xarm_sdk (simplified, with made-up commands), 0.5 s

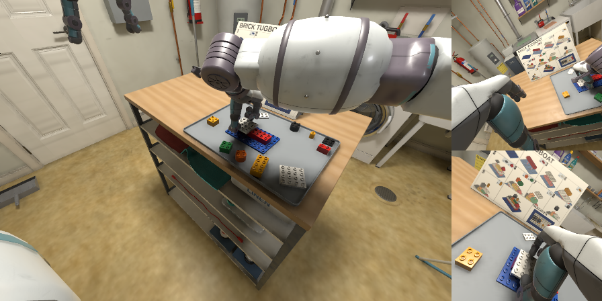R 698 207 34, 1 -1 -100, 96 -27 1, 29, tips 24 25 133, 24 94 134, 9 56 79. L 533 495 301, 0 0 -100, -100 0 0, 119, tips 21 14 152, 30 -130 154, 6 -130 154. Camera 250 38 364, 64 35 -68, 48 -88 0
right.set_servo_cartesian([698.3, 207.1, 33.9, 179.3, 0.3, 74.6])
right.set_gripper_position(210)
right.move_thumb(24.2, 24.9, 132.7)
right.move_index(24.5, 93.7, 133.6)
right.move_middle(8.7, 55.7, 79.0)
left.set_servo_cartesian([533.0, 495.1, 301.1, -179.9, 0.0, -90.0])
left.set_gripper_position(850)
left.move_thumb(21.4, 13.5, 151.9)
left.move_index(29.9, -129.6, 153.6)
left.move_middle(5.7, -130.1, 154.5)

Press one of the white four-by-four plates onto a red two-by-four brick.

right.set_servo_cartesian([698.8, 207.1, 37.8, 179.9, 1.0, 74.6])
right.set_gripper_position(219)
right.move_thumb(24.2, 23.9, 133.1)
right.move_index(24.5, 94.3, 136.0)
right.move_middle(8.7, 54.9, 79.6)
left.set_servo_cartesian([536.4, 496.0, 299.5, -180.0, -0.1, -90.0])
